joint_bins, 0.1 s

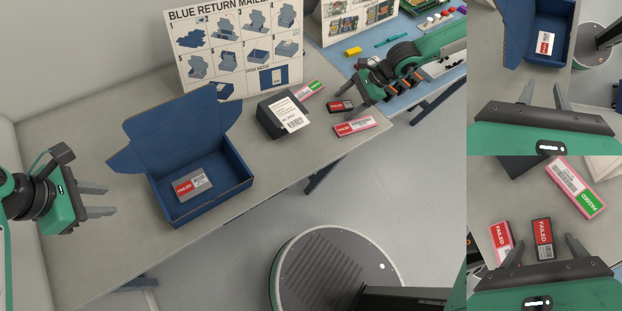R joints 84 78 -125 115 -107 26 -9, 456 -366 15, 30 36 -88, 77 -64 0, 86. L joints 89 49 -99 68 120 -81 -94, 679 350 193, -13 -42 -90, -95 31 -1, 40. Torso joints 687. Base. Camera 392 295 690, 29 -35 -89, -75 -66 2

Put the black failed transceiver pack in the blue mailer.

128 128 128 128 128 128 128 188 128 128 128 128 128 128 128 92 128 128 128 128
